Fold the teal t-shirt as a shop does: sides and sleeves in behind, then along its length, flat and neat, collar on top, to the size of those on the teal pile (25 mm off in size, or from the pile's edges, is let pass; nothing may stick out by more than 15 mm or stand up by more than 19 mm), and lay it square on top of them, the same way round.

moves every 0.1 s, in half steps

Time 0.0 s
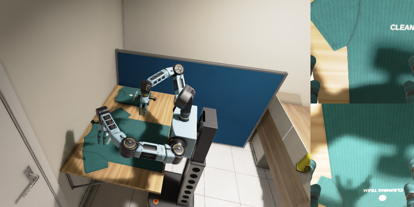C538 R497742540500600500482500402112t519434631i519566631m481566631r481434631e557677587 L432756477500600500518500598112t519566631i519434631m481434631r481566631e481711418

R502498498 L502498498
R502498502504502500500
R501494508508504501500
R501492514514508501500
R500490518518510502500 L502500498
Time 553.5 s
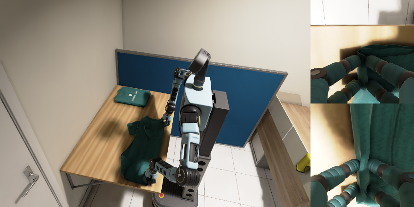C538 R545808566484599503403484517006t518491632i519513631m481512631r481490632e570697613 L513808426484599503403484518004t518511631i519491631m481491631r481513631e556706376

R494498501500500504500t500506500i500495500m500494500r500506500 L496500502500500504500t500495500i500506500m500506500r500495500
R494498501500500504500t500507500i500494500m500494500r500506500 L496500500502500504500t500495500i500505500m500505500r500495500
R494500501502500504500t500507499i500493499m500493499r500507499 L496500500502500504500t500494500i500506500m500505500r500495500
R496500502502500504500t500503499i500494499m500492499r500508499 L496500500502500504500t500493499i500508498m500506499r500494499
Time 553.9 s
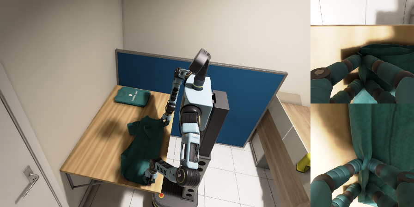C538 R544808567482598503403482517002t518495633i519513633m481511633r481492633e570697613 L512808427482598503403482518000t518508633i519492633m481494632r481510632e557706376

R498500500502500504500t500506497i500492497m500493497r500508497 L496500502502500504500t500497499i500504498r500493499
R498500500500500504500t500519490i500474487m500475487r500525486 L498500500500500504500m500504499r500492499
R500500500500500504500t500529482i500461473m500461472r500539471 L500500500500500504500t500488494i500518491m500516492r500485493
Rt500534476i500454463m500455462r500545460 Lt500477487i500534478m500532478r500469480
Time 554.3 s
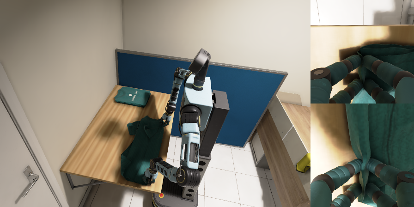C538 R544808567480598503404480517000t518495633i519512633m481510633r481493633e571697613 L512808427480598503404480518000t518507632i519492633m481494633r481509633e557706376

Ri500455463 Lt500468478i500545463m500543462r500458465
Lt500468478i500546461m500544461r500458464
Lm500543461
Lt500470479i500546460
hold
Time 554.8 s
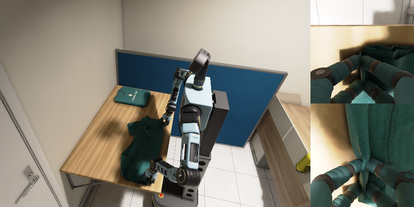C538 R544808567480598503404479517000t518495632i519511633m481510633r481493633e571697613 L512808427480598503404479518000t518504630i519493633m481496632r481507632e557706376

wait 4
L502496500t500476483i500540467m500538468r500463470
Lt500496495i500517487m500515488r500485489
L502494500t500521501i500485498m500483499r500515499
L500494500t500529501i500473499m500471499r500526500
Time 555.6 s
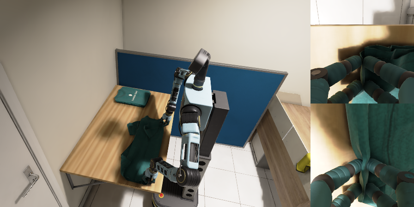C538 R544808567480598503404479517000t518495632i519511633m481510633r481493633e571697613 L512807427480598503404479518009t518514630i519489630m481490630r481512630e557706376

L500494500t500530501i500469499m500468499r500529500
L500494500t500515500i500481500m500480500r500518500
L502494500t500504500i500493500m500493500r500507500
L502492500
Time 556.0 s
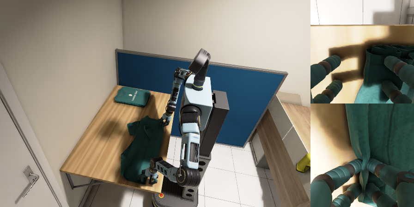C538 R544808567480598503404479517000t518495632i519511633m481510633r481493633e571697613 L512806427480598503404479518053t518535631i519465631m481465631r481534631e557705376

L502492500
hold
L502494500
L502494500
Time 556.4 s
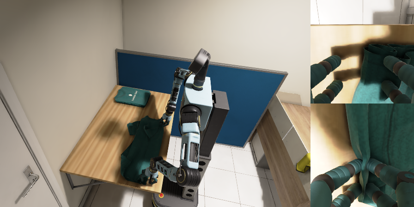C538 R544808567480598503404479517000t518495632i519511633m481510633r481493633e571697613 L512805427480598503404479518052t518534631i519466631m481466631r481534631e557704375

L502494500500500498500
L502496500500500496500
L502498500499500494500
L500498500499500492500
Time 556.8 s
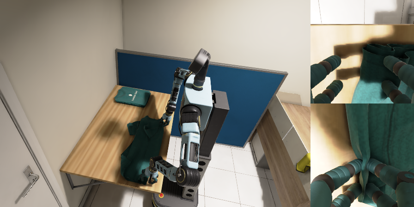C538 R544808567480598503404479517000t518495632i519511633m481510633r481493633e571697613 L512805427482598503403482518052t518534631i519466631m481466631r481534631e556704375

L500498502499500492500
L500498502499500490500
L502498502497500490500
L502498500497500490500
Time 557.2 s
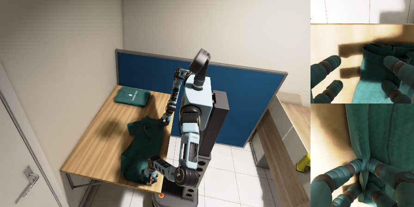C538 R544808567480598503404479517000t518495632i519511633m481510633r481493633e571697613 L512804427488599502402488518052t518534631i519466631m481466631r481534631e555705376

L502498502499500490500
L500498502499500490500
L500498502499500492500
L502498500499500494500
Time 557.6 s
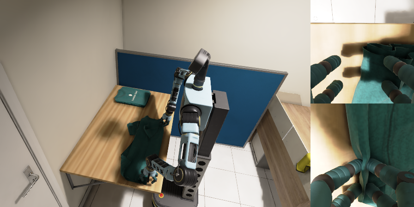C538 R544808567480598503404479517000t518495632i519511633m481510633r481493633e571697613 L512804427493600501402493518052t518534631i519466631m481466631r481534631e554706376

hold
hold
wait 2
L500504500
L500506500
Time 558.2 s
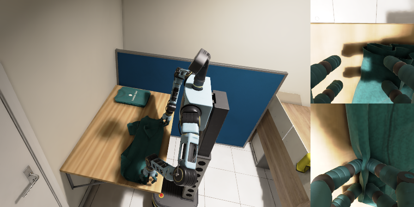C538 R544808567480598503404479517000t518495632i519511633m481510633r481493633e571697613 L512804427494600501402494518052t518534631i519466631m481466631r481534631e553706377

L498510500
L498512500
L498514500
L498514500
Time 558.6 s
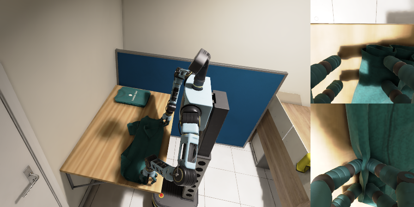C538 R544808567480598503404479517000t518495632i519511633m481510633r481493633e571697613 L511806427494600501402494518052t518534631i519466631m481466631r481534631e554707378

L498514500
L498512500
hold
hold
hold
